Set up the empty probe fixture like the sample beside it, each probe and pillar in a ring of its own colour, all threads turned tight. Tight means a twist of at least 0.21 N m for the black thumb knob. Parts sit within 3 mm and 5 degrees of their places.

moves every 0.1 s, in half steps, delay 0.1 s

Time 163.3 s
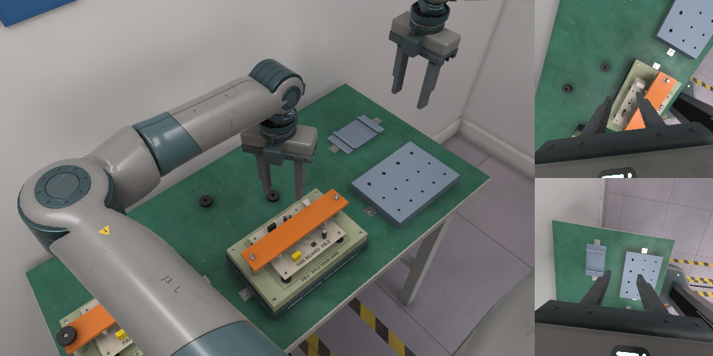C551 R569659432500600500561500421060e653595416 L496674383501600499597499477056e438599321

L469600593501404501500
L474610578501420501500
L482602552503448500500
L489582526
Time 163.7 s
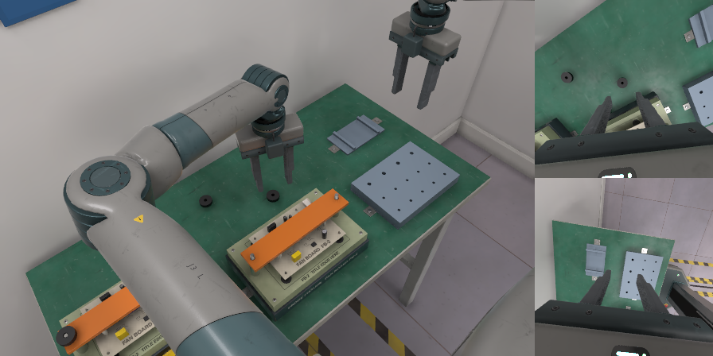C551 R569659432500600500561500421060e653595416 L491689399500600499594500533056e444608329

L495550510
hold
hold
hold
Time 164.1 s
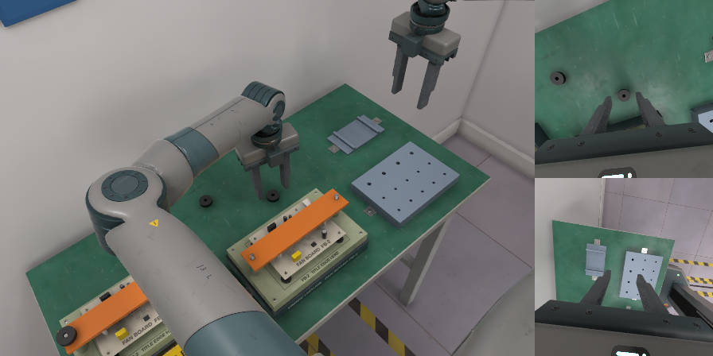C551 R569659432500600500561500421060e653595416 L490699403500600500590500544056e446615331

hold
L500512497500500500492
L500524497
L500534497
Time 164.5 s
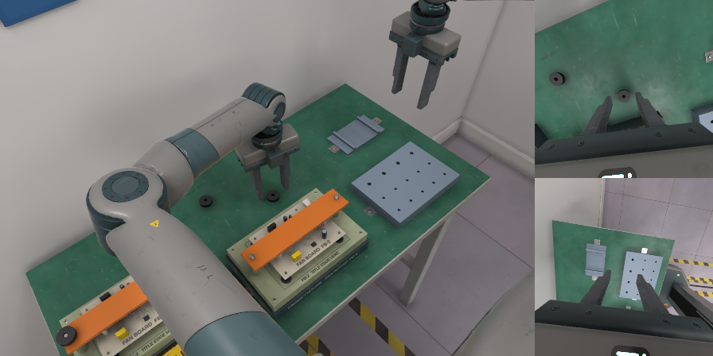C551 R569659432500600500561500421060e653595416 L490700403500600500590500543048e446616331

L499532499
L500522497
L500512497
hold
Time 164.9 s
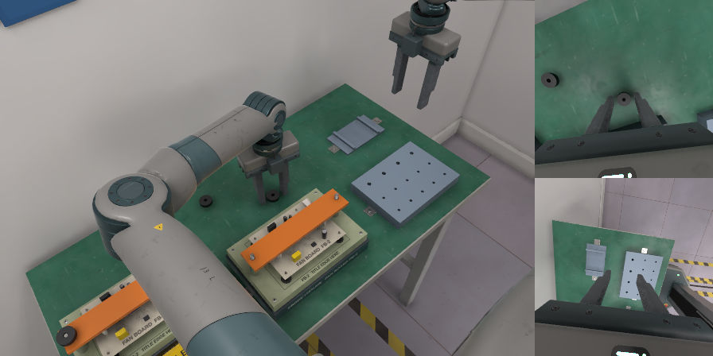C551 R569659432500600500561500421060e653595416 L490706403500600500590500543048e447619331

hold
hold
L499498499501500501474
Le507492507
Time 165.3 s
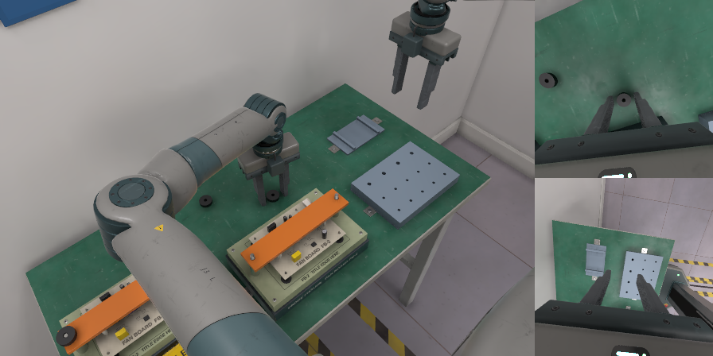C551 R569659432500600500561500421060e653595416 L490706403500600500590500543048e447620331

hold
hold
L500496497
L500486497
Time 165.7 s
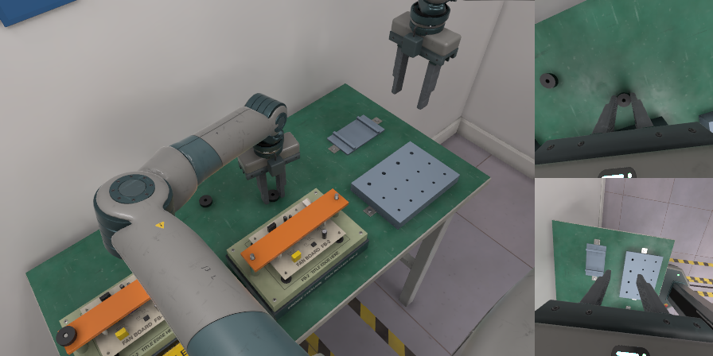C551 R569659432500600500561500421060e653595416 L490706403500600500590500543031e447618331

L502468496500498500500
L512432489500490500500
L525398480500480500500
L548376464500456500500
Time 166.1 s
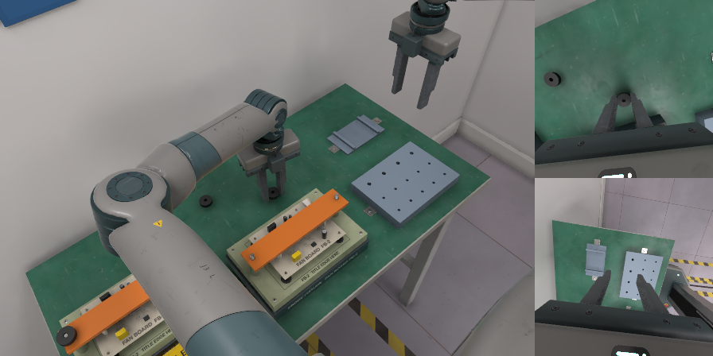C551 R569659432500600500561500421060e653595416 L490702403500600500589500545031e447616331

L567374449499434499500e503420497
L586384434499414499500
L598398429499402499500
L602416425499394499500e527422508
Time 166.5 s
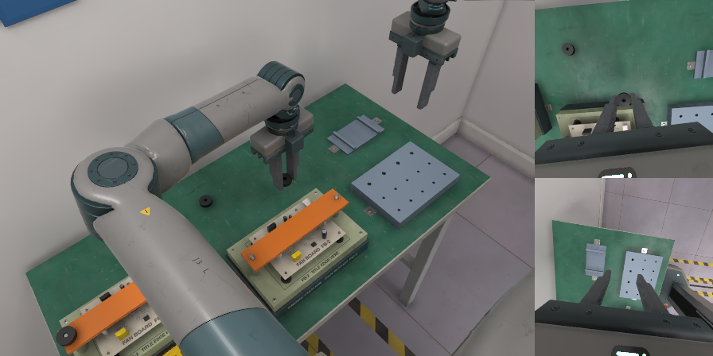C551 R569659432500600500561500421060e653595416 L500682396499600501571500570031e446603330

L605432423499392499500e543388509
L598456429500400497500e552384509
L585484436499416499500e552410512
L560508453499440499500
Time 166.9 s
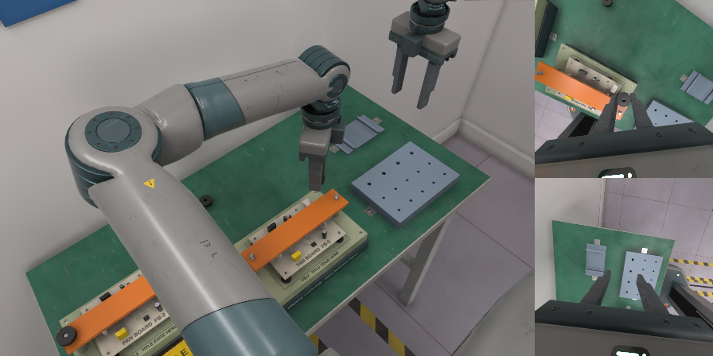C551 R569659432500600500561500421060e653595416 L516670385499600501520499598031e452586331

L534520472
L513520488
hold
hold
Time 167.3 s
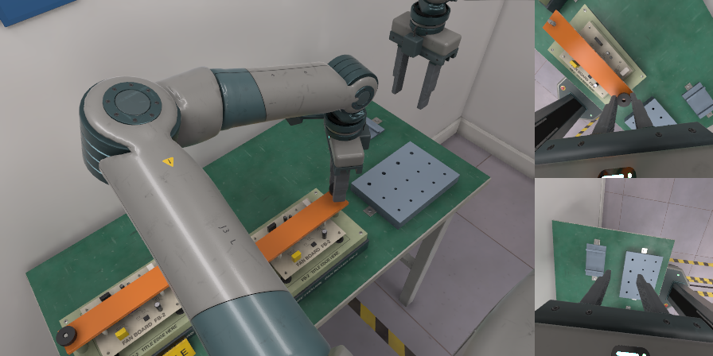C551 R569659432500600500561500421060e652595416 L524672379499600500494500600031e457581333

hold
hold
L499500499
L499502499
